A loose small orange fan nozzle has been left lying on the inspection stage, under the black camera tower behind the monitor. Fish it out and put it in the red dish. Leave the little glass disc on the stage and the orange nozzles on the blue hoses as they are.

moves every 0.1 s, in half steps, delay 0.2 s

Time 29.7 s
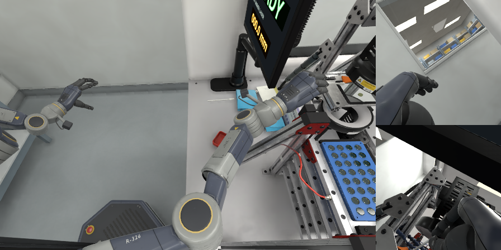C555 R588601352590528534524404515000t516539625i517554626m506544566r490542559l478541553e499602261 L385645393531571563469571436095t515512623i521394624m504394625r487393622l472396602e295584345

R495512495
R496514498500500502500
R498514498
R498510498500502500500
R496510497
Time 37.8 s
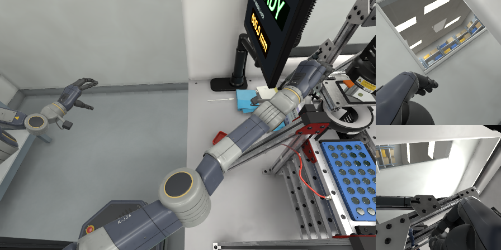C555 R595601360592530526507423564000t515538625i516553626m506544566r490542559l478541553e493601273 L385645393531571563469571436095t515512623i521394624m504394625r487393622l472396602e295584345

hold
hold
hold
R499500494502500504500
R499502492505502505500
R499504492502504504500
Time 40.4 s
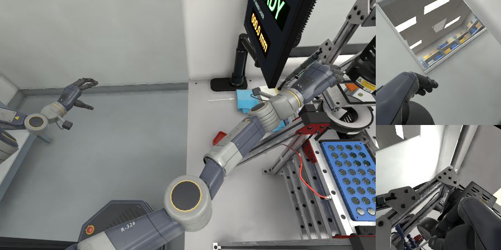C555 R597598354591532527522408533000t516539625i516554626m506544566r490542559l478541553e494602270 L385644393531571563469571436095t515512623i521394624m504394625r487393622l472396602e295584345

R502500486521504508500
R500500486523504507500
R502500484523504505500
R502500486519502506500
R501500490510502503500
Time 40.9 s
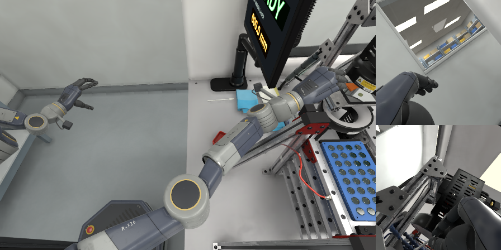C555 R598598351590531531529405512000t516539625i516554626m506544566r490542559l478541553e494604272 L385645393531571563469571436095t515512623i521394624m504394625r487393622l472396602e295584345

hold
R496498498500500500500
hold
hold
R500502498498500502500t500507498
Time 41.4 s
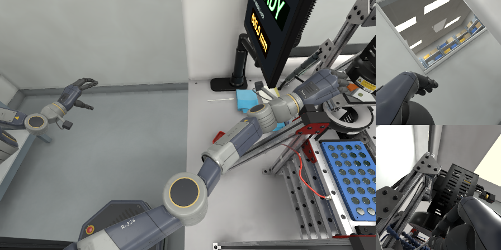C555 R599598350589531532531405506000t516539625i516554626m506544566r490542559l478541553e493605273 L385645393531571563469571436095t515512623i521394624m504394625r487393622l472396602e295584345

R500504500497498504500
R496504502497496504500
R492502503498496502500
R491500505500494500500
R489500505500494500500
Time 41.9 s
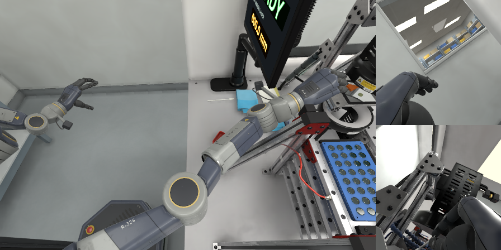C555 R599599351588534533533406508000t515539625i516554626m506544566r490542559l478541553e493605273 L385645393531571563469571436095t515512623i521394624m504394625r487393622l472396602e295584345

R487500506500494500500
R487500506500494500500
R486500504500494500500
R484500502500494500500
R484500498500496500500e512490478
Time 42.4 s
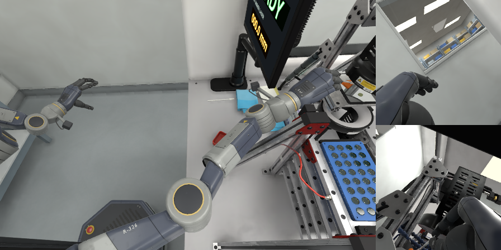C555 R596600354586534538533406511000t515539625i516554626m506544566r490542559l478541553e495604270 L385645393531571563469571436095t515512623i521394624m504394625r487393622l472396602e295584345

R482498498500496500500e510490481
R482498498500496500500
R482498498500496500500
R482500498500496500500
R483500496500496500500
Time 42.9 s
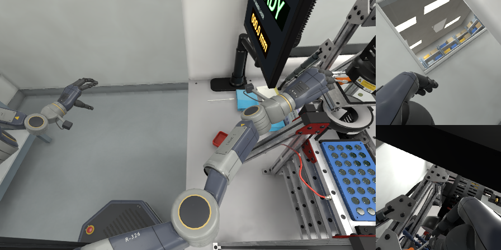C555 R591600354584534541532406512000t515539625i516554626m506544566r490542559l478541553e498603264 L385644393531571563469571436095t515512623i521394624m504394625r487393622l472396602e295584345

R490498497
hold
hold
hold
hold
R500494502493500493500
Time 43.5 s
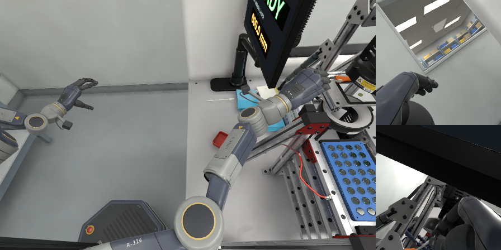C555 R589600354583534543532406513000t515539625i516554626m506544566r490542559l478541553e500603260 L385645393531571563469571436095t515512623i521394624m504394625r487393622l472396602e295584345

R505488507486500484500
R510490513480498480500
R512496517476498483500
R510500517476498487500
R506506515476498489500
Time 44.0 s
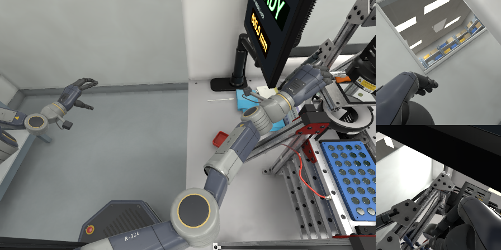C555 R591599357587530540521405525000t515539625i516554626m506544566r490542559l478541553e498602264 L385645393531571563469571436095t515512623i521394624m504394625r487393622l472396602e295584345

R505508511476498489500
R505506509481498490500
R500502504489500495500
hold
R497498494500500500500
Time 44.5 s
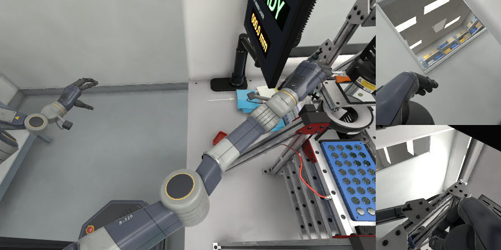C555 R593600362589529535511411545000t515539625i516554626m506544566r490542559l478541553e492603274 L385645393531571563469571436095t515512623i521394624m504394625r487393622l472396602e295584345

hold
hold
R502500496496498502500
R503502496495498507500
R501502492495500507500
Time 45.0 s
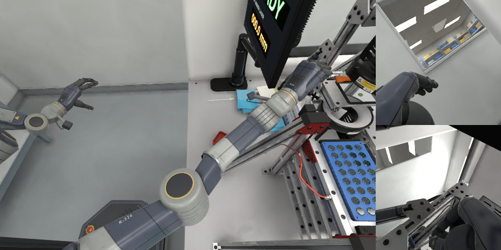C555 R593601361589529535511411545000t515539625i516554626m506544566r490542559l478541553e492603274 L385645393531571563469571436095t515512623i521394624m504394625r487393622l472396602e295584345

R495502491497502504500
R493500489498504502500
R490500487500504500500
R490502485500504498500
R490502485500506498500
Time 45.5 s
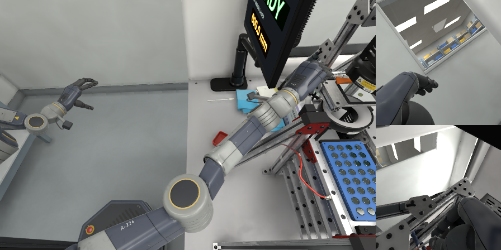C555 R593602360588534533516414548000t515539625i516554626m506544566r490542559l478541553e494602270 L385644393531571563469571436095t515512623i521394624m504394625r487393622l472396602e295584345

R488502487500506500500
R488504487502506500500
R488504485502506498500
R486506488502504496500
R488504487502504496500
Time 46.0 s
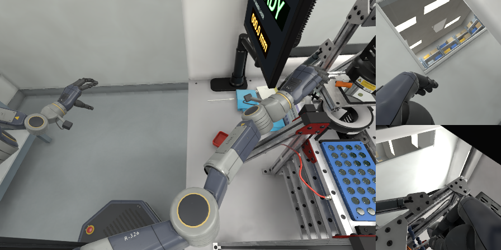C555 R591603357590533528517413547000t515539625i516554626m506544566r490542559l478541553e498602264 L385645393531571563469571436095t515512623i521394624m504394625r487393622l472396602e295584345

R486504488502504496500
R486504488503504496500
R486504488502504496500
R486504488502504496500
R488504487502504496500
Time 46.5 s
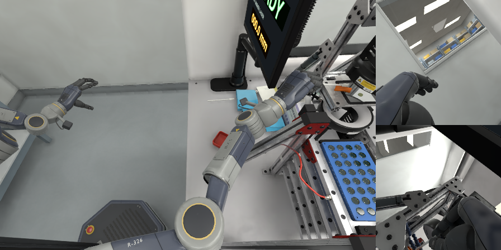C555 R587604354593529525515412544000t515539625i516554626m506544566r490542559l478541553e500603260 L385645393531571563469571436095t515512623i521394624m504394625r487393622l472396602e295584345

R491504493
hold
hold
hold
Rt502508498
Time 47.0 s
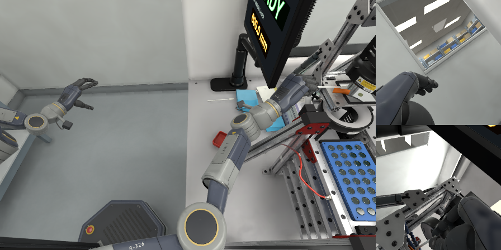C555 R586605352594526523514411544000t515539625i516554626m506544566r490542559l478541553e501605257 L385645393531571563469571436095t515512623i521394624m504394625r487393622l472396602e295584345

R500496496502500500500
R500494496512500497500
R499492494520500496500
R499490494522500497500
R503488492524502499500
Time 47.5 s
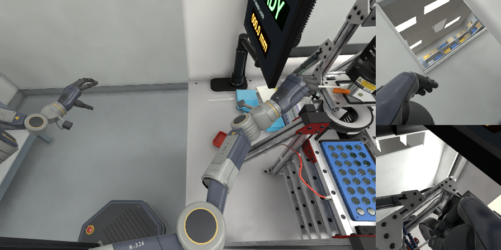C555 R586604352594524525513409539000t516539625i516554626m506544566r490542559l478541553e500605258 L385644393531571563469571436095t515512623i521394624m504394625r487393622l472396602e295584345

R509492489525502503500
R515494490525502507500
R517492490527502509500
R515492488525502509500
R515494488525502509500
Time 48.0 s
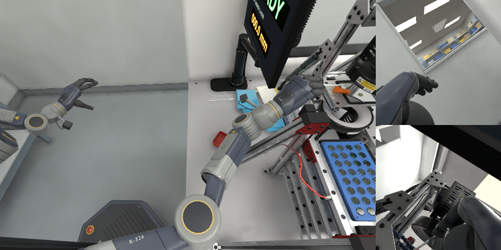C555 R588602350594520528516403516000t516539625i516554626m506544566r490542559l478541553e499608262 L385644393531571563469571436095t515512623i521394624m504394625r487393622l472396602e295584345

R515494490523500507500
R509496493515500504500
hold
hold
hold
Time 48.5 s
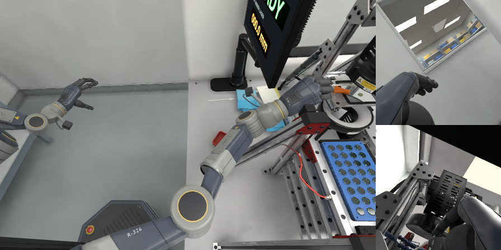C555 R592601349593521532522403498000t516539625i516554626m506544566r490542559l478541553e496609268 L385645393531571563469571436095t515512623i521394624m504394625r487393622l472396602e295584345

R498506498500502502500
R498512498500502504500
R498514498500502504500
R498514498500502504500
R496510497
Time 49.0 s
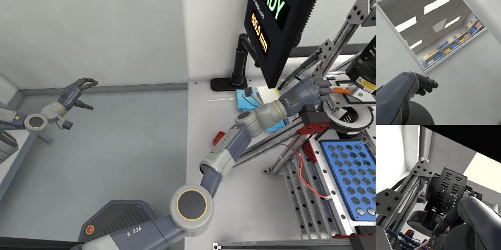C555 R592603349593522531524403497000t516539625i516554626m506544566r490542559l478541553e495610268 L385645393531571563469571436095t515512623i521394624m504394625r487393622l472396602e295584345

R495504491500502502500
R492500487
R488498487500502500500e510494487
R488498485
R488496487500502500500
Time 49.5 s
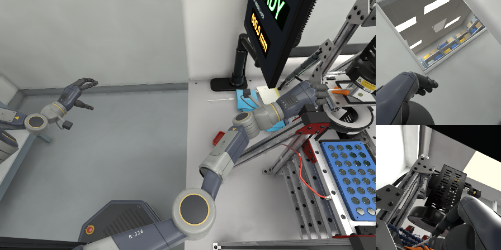C555 R591605347593524529526404497000t516539625i516554626m506544566r490542559l478541553e496611267 L385645393531571563469571436095t515512623i521394624m504394625r487393622l472396602e295584345

R490496485
R490498487500502500500t500508497
R491500489
R489504495
R490506497
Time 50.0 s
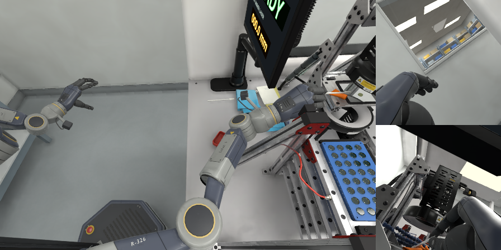C555 R588605345593524528526403496000t515539625i516554626m506544566r490542559l478541553e499610261 L385644393531571563469571436095t515512623i521394624m504394625r487393622l472396602e295584345

R488506499500498500500
R490504499
R488504499500498500500
R488504497
R488502497
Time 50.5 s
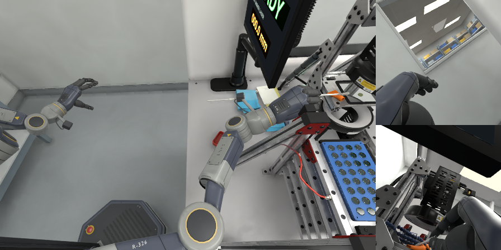C555 R585607345593524528526403497000t515539625i516554626m506544566r490542559l478541553e500611259 L385645393531571563469571436095t515512623i521394624m504394625r487393622l472396602e295584345

hold
hold
hold
hold
hold
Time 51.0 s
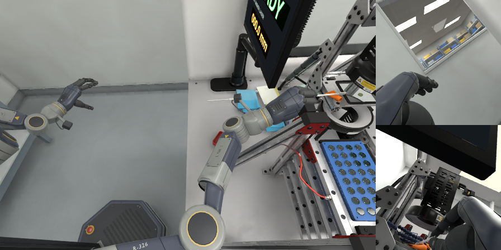C555 R583607345593524529526403497000t515539625i516554626m506544566r490542559l478541553e500612258 L385645393531571563469571436095t515512623i521394624m504394625r487393622l472396602e295584345

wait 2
R502494500506500497500
R504488500509500495500
R502488498514500496500
R500488498520500498500
R498490498522500497500
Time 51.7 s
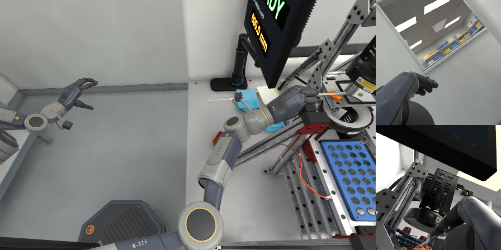C555 R584606345593521530524403492000t515539625i516554626m506544566r490542559l478541553e499612260 L385645393531571563469571436095t515512623i521394624m504394625r487393622l472396602e295584345

R494490497524500499500t502507498
R487492495527498505500
R483494494527496507500
R479498494527494509500
R477500495527494511500
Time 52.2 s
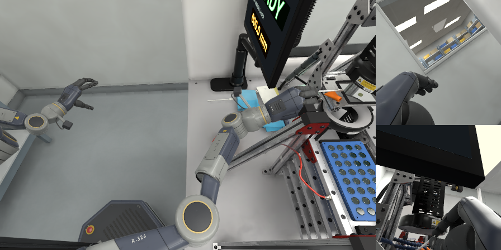C555 R582603345593514535525408471000t515539625i516554626m506544566r490542559l478541553e497614263 L385645393531571563469571436095t515512623i521394624m504394625r487393622l472396602e295584345

R475502497525496511500
R474504499523496509500
R482502500515498506500
hold
hold
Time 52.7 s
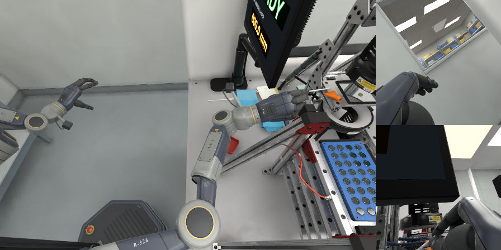C555 R576604345589513543535420452000t516539625i516554626m506544566r490542559l478541553e498616262 L385645393531571563469571436095t515512623i521394624m504394625r487393622l472396602e295584345

hold
hold
R498500496493498495500
R496504497485496492500
R496506497483496492500e508492485
R496504497485498492500
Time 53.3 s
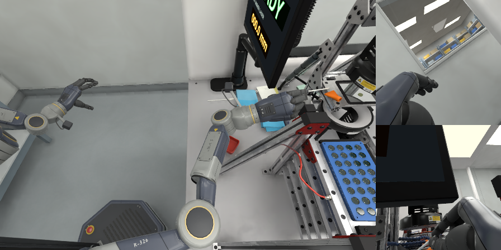C555 R575604345589513543534419453000t516539625i516554626m506544566r490542559l478541553e498617262 L385645393531571563469571436095t515512623i521394624m504394625r487393622l472396602e295584345

R496504497485498490500
R494506499483496490500
R496504497483496492500
R496504497485496492500
R494504497485496492500
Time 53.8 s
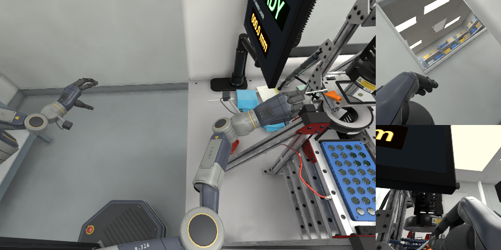C555 R574606345589512543528409468000t516539625i516554626m506544566r490542559l478541553e500616257 L385645393531571563469571436095t515512623i521394624m504394625r487393622l472396602e295584345

R494506497485498492500
R496504497487500491500
R496504497487502495500
R493502495490504497500
R493500493492506497500
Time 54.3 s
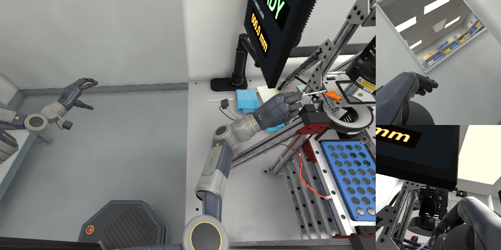C555 R573608345589512543521404482000t516539625i516554626m506544566r490542559l478541553e501615253 L385645393531571563469571436095t515512623i521394624m504394625r487393622l472396602e295584345

R493500493492506497500
R495500493492508497500
R495500493494508497500t500507498i501492497
R493500493494508497500
R493500493492508497500
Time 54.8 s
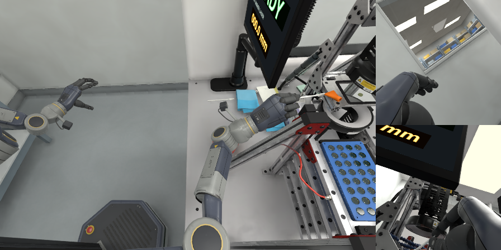C555 R572608344592513537518402490000t516539625i516554626m506544566r490542559l478541553e501615252 L385645393531571563469571436095t515512623i521394624m504394625r487393622l472396602e295584345

R493500493494508497500
R497498492496510498500
R497498492496510498500
R499498492496510498500
R499500492498510500500
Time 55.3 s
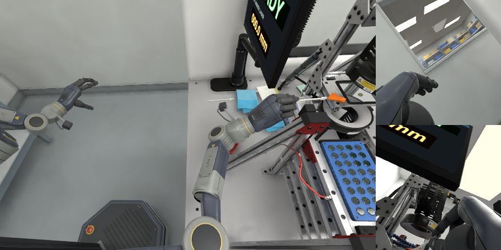C555 R571609342595513528515401495000t515539625i516554626m506544566r490542559l478541553e501615253 L385644393531571563469571436095t515512623i521394624m504394625r487393622l472396602e295584345

hold
R500498496500502500500
hold
hold
hold
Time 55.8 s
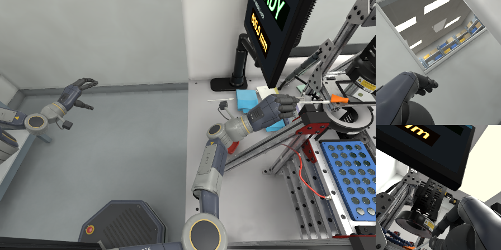C555 R571609341597513522514401496000t515539625i516554626m506544566r490542559l478541553e501616254 L385645393531571563469571436095t515512623i521394624m504394625r487393622l472396602e295584345

hold
hold
R496496497506498497500
R496492497512496497500
R502490502518496496500
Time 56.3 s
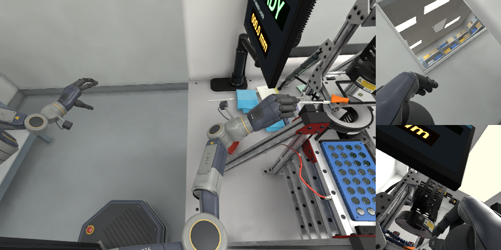C555 R571609340597513522514401496000t515539625i516554626m506544566r490542559l478541553e501615254 L385645393531571563469571436095t515512623i521394624m504394625r487393622l472396602e295584345

R511490509520496498500
R522492512520496502500
R529492511519498506500
R531492506517498508500
R531490502513498509500
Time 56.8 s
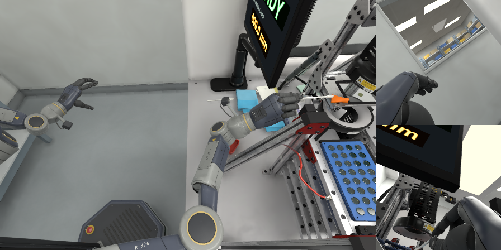C555 R573606342596507527513403481000t515539625i516554626m506544566r490542559l478541553e499617259 L385645393531571563469571436095t515512623i521394624m504394625r487393622l472396602e295584345

R530490498511500509500
R528488499507500511500
R526488499505502511500
R522490499503502510500
R512494499
